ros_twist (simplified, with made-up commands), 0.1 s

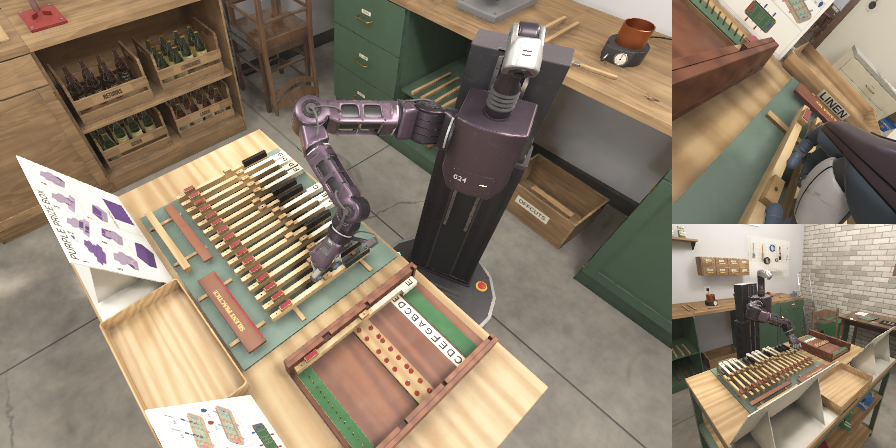R 474 -256 52, 0 0 -100, 91 -40 0, 23, tips 14 15 90, 13 64 92, 5 37 63, -8 34 56, -18 32 50. Base. Camera 967 8 967, -56 -27 -78, -44 90 0

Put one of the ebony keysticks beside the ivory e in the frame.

twist: {linear: {x: 0.007, y: -0.001, z: -0.045}, angular: {x: 0.00, y: 0.00, z: 0.00}}
gripper: {position: 0.018}
thumb: {thumb_x: 0.000, thumb_y: 0.000, thumb_z: 0.000}
index: {index_x: 0.000, index_y: 0.000, index_z: 0.000}
middle: {middle_x: 0.000, middle_y: 0.000, middle_z: 0.000}
ring: {ring_x: 0.000, ring_y: 0.000, ring_z: 0.000}
little: {little_x: 0.000, little_y: 0.000, little_z: 0.000}
cmd_vel: {linear: {x: 0.000, y: 0.000}, angular: {z: 0.00}}
